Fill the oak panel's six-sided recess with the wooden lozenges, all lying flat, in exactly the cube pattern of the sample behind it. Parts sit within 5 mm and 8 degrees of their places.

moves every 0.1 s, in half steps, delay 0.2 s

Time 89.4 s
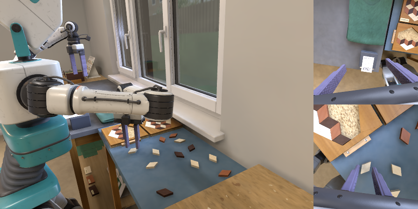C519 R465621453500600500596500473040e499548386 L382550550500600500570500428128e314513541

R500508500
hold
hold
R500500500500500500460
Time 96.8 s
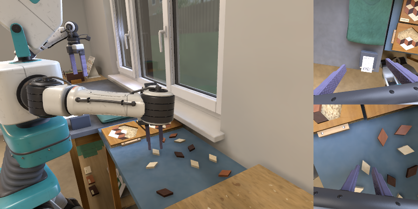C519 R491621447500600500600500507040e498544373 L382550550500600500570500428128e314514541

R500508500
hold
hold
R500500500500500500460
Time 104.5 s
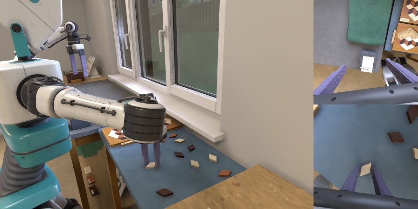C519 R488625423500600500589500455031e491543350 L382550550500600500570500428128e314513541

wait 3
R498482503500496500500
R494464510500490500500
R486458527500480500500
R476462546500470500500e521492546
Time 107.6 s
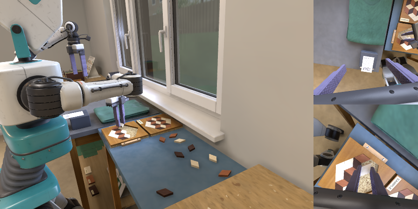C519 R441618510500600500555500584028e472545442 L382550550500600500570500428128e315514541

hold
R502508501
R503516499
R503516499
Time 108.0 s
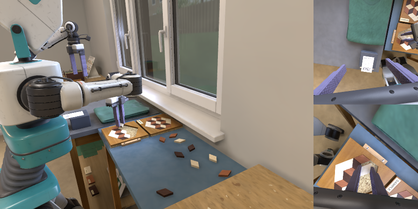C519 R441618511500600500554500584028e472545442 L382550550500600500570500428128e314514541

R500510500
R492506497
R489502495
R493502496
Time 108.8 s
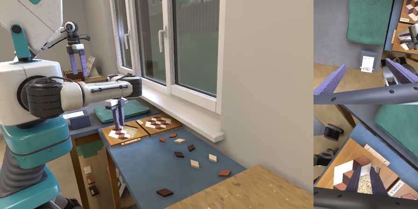C519 R440621510500600500554500584028e472547442 L382550550500600500570500428128e314514541

hold
hold
hold
hold
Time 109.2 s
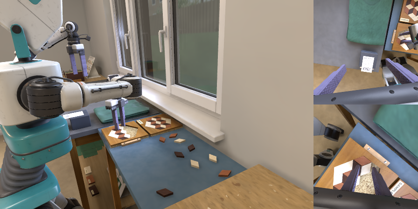C519 R440621510500600500554500584040e472547442 L382550550500600500570500428128e314514541

R504482498500502500500
R510468492500506500500
R526472476500514500500
R545484457500518500500
R562492442500520500500
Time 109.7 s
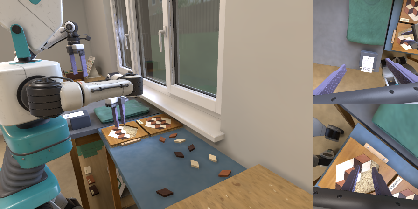C519 R442617509500600500557500582040e473545441 L382550550500600500570500428128e314514541

R572498434499520502500
R575500431499520502500
R576500430498520499500
R576500430498520499500
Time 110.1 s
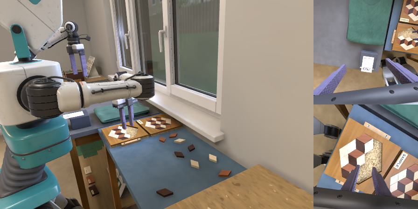C519 R456616496500600501569500573040e485544429 L382550550500600500570500428128e314514541

R576500430497520501500
R576502430497520501500
R576502430500520500500
R576500430500520500500
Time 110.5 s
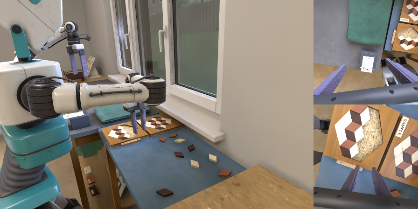C519 R473616480500600500579500561040e494544410 L382550550500600500570500428128e314514541

R576500430497520501500
R576500430497520501500
R576500430498518499500
R576502430498520499500
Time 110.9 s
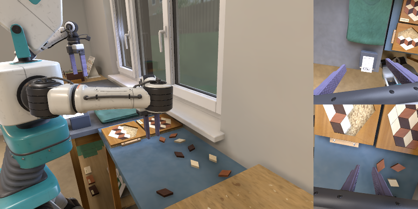C519 R490616464499600500588500548040e499543392 L382550550500600500570500428128e314514541

R576506430500520500500e496492434
R572512434500520500500e494494442
R565518441498520499500e493496454
R549520455498516499500e495504471
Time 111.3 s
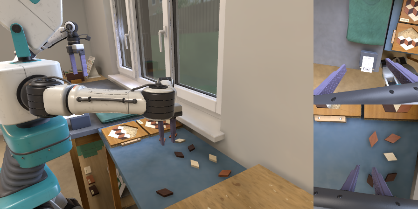C519 R507616449499600500594500534040e499542376 L382550550500600500570500428128e314514541

R532514471501510498500e497502482
R516506486501506498500e497502489
Re500502500
R500500500498500499500
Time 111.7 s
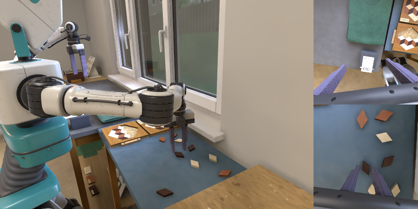C519 R517620440500600500597500524040e498542368 L382550550500600500570500428128e314514541

hold
R500502500
R500512500
R497522501500498500500
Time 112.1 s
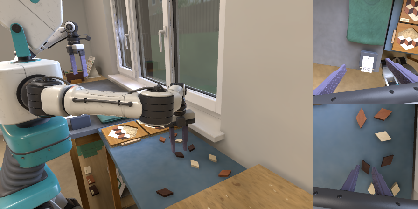C519 R517620440500600500597500523040e498542368 L382550550500600500570500428128e314514541

R499520502
R500516500
hold
hold
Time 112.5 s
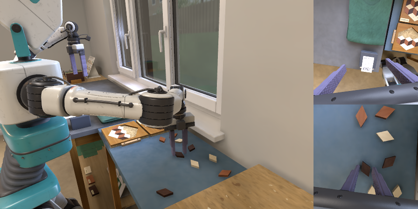C519 R517624440500600500597500524040e498544368 L382550550500600500570500428128e314514541

R500500500500500500460
hold
hold
hold
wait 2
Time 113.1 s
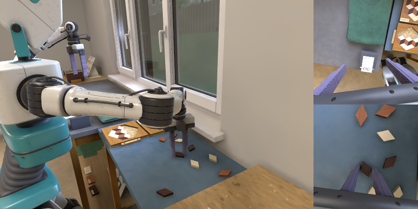C519 R517625440500600500597500524034e497544368 L382550550500600500570500428128e314514541

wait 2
R498482503500498500500
R492464509500494500500
R475458525500486500500
R456462541500480500500
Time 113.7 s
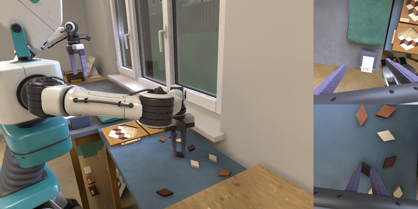C519 R516623440500600500597500525028e498544368 L382550550500600500570500428128e314514541

R441478558500480500500
R432494568499478502500
R427500572500478500500
R427500572500478500500
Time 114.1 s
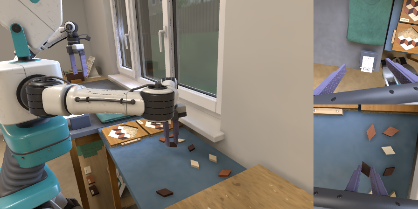C519 R508616449500600500593500537028e499542374 L382550550500600500570500428128e314514541

R427500572502478501500e498496576
R427500572502480501500e493498576
R427498572500480500500
R425500571500478500500
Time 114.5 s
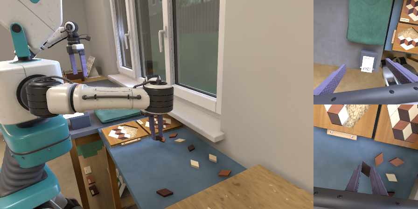C519 R491616465500600500585500553028e499542390 L382550550500600500570500428128e314514541

R427500572502478501500
R427500572502478501500
R427500572502478501500
R428502571502478501500
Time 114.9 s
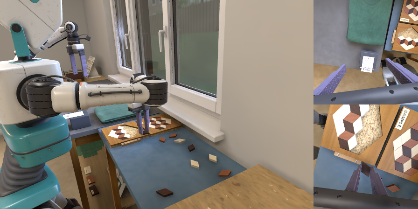C519 R475616481500600499575500566028e495543409 L382550550500600500570500428128e314513541

R434504565503478499500
R441506558501480498500
R457508544500482500500
R470508529502486501500
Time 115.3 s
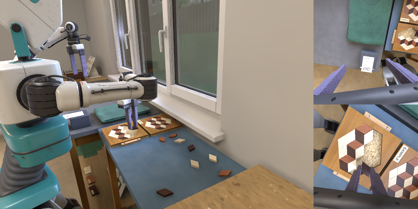C519 R459616496500600500563500578028e486544426 L382550550500600500570500428128e314513541

R485506517502492501500
R493502507502496501500
hold
R499500502
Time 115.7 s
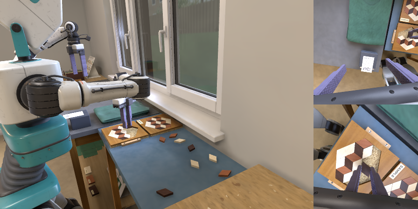C519 R452618503500600500554500584028e480545434 L382550550500600500570500428128e314513541

hold
hold
R498508499
R498516499
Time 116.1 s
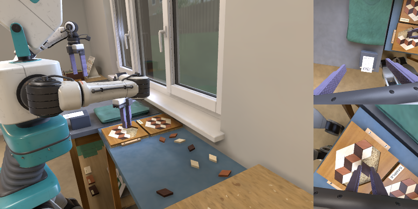C519 R452618504500600500554500584028e480545434 L382550550500600500570500428128e314513541

R500516500
R500510500
R495506497
R491502495
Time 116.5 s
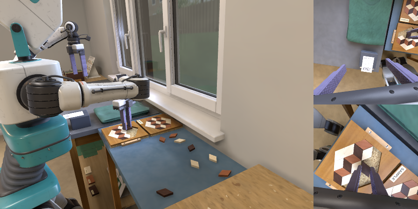C519 R451620504499600500554500584028e480547434 L382550550500600500570500428128e314513541

R497502498
R502504501498500499512
hold
hold
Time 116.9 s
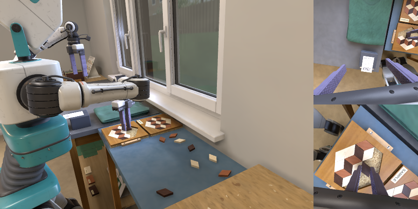C519 R450621503500600500554500584028e480547434 L382550550500600500570500428128e314513541

hold
hold
hold
hold
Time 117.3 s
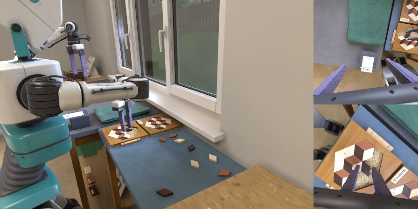C519 R450622503500600499554500584040e479547435 L382550550500600500570500428128e314513541

hold
R506482499500496500500
R514466497500492500500
R532470489500484500500
R553484483500476500500
R576494476502474501500
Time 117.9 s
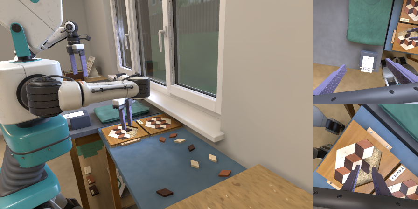C519 R452618503500600500551500586040e480545434 L382550550500600500570500428128e314513541

R590498473500474500500
R595500472500474500500
R595500472500474500500
R596502470500474500500
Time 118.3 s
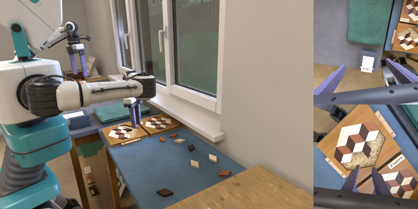C519 R468616498500600500534500594040e487543425 L382550550500600500570500428128e314513541

R594502469498474499500
R594504469498474499500
R593506471501472498500
R590512473501472498500
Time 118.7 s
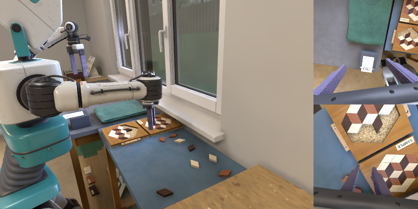C519 R489616492500600500514500599040e492543417 L382550550500600500570500428128e314513541

R580518477500474500500
R560518483498480499500
R541514487499486497500
R520506494
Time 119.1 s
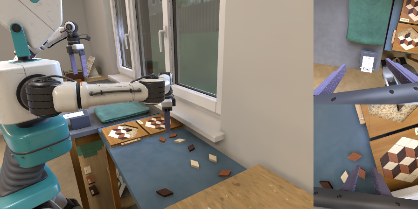C519 R509618486499600500494500600040e494544412 L382550550500600500570500428128e314513541

R507502497501498498500
hold
hold
R497512501
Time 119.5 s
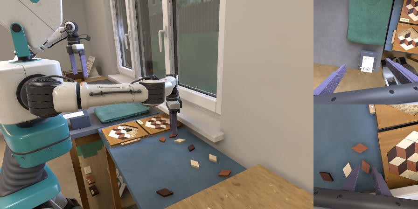C519 R514620484500600500487500599040e494545412 L382550550500600500570500428128e314513541

R497522498500498500500
R497522498
R498514499
R500508500
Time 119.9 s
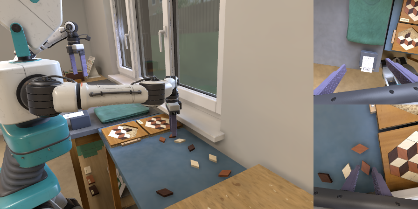C519 R514623484500600500486500599040e494546412 L382550550500600500570500428128e314513541

hold
hold
R500498500500500500460
hold
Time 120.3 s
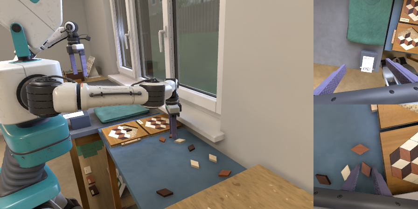C519 R514625484500600500486500599040e494547412 L382550550500600500570500428128e314513541

hold
hold
hold
hold
hold
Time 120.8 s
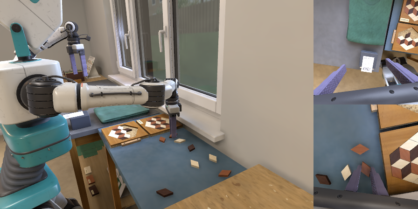C519 R513625484500600500486500599028e494547412 L382550550500600500570500428128e314513541

hold
R496484502500498500500
R486466503500496500500
R464458508500492500500
R439462514499488502500
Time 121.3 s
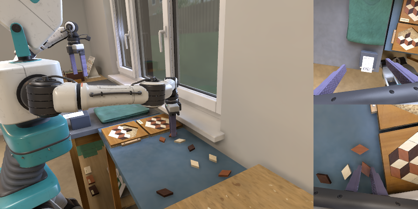C519 R513622484500600500485500599028e494546411 L382550550500600500570500428128e314513541

R416478518499486502500
R399494522499486502500
R394500524499484502500
R395500525500484500500
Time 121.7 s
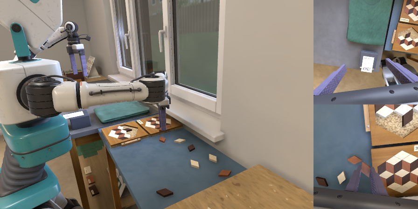C519 R498616487500600500476500597028e494543412 L382550550500600500570500428128e314513541

R395500525500486500500
R396502523499486502500
R405504521499486502500
R416506518500486500500
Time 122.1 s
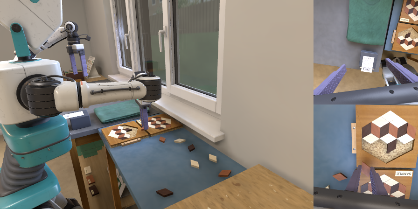C519 R474616493501600500465500594028e491543418 L382550550500600500570500428128e314513541

R437508515502488501500
R456508510501490503500
R475506506
R489504503500498500500
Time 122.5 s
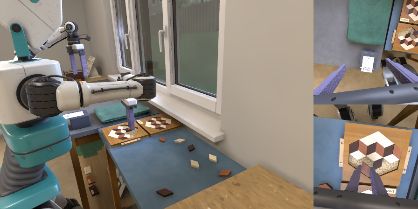C519 R458617496500600500456500590028e486544426 L382550550500600500570500428128e314513541

hold
hold
hold
R500506500
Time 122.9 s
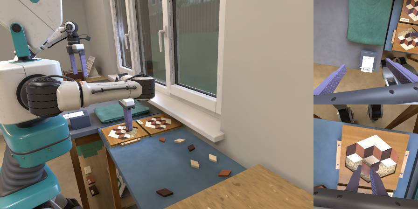C519 R455618497500600500454500589028e485545428 L382550550500600500570500428128e314513541

R500514500
R500514500
R498510499
R493506500
R488502500
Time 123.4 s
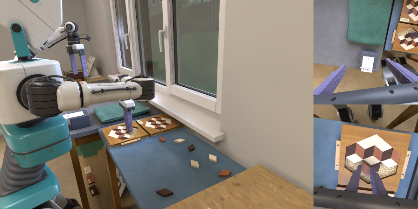C519 R455620497500600500454500589028e485546428 L382550550500600500570500428128e314513541

R491504499
R498506499500500500512
R503504499
hold
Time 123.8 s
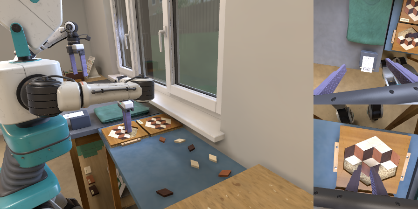C519 R454621497500600500454500589028e484547428 L382550550500600500570500428128e314513541

hold
hold
hold
hold
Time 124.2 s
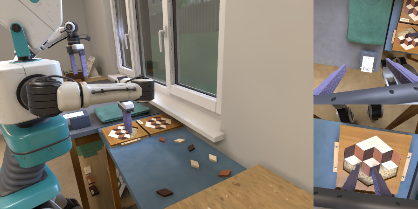C519 R454622497500600500454500589040e485547428 L382550550500600500570500428128e314513541

hold
R500482496500504500500
R503466488500508500500
R514470466500516500500e522476471
R525484440500524500500e533482450
R533494419500528500500e541496422
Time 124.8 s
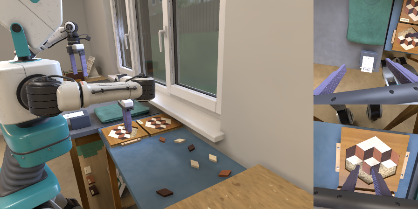C519 R454618496500600500457500590040e486545427 L382550550500600500570500428128e314513541

R539498407500528500500e542502406
R540502398497528501500e537496403
R540504398497528501500
R541500399499526502500
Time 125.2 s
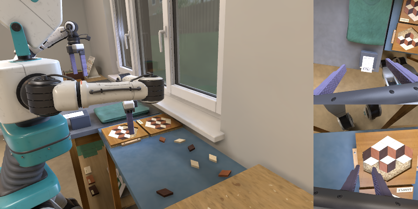C519 R461615479501600501476499597040e494543411 L382550550500600500570500428128e314513541

R541498399499526502500
R540500398497528501500
R540502400497528501500
R541502399497528501500
